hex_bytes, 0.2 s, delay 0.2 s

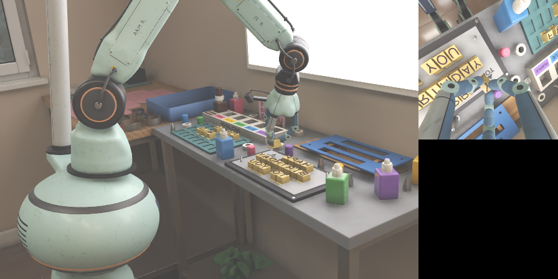R 146 397 1176, -20 94 28, 54 -13 83, 16, tips 0 -19 146, 8 4 142, -17 12 146. Base. Camera 471, -3 31 95, 100 9 0

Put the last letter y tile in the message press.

7B47E787C800800800FDF800800800800800800800800800800800800
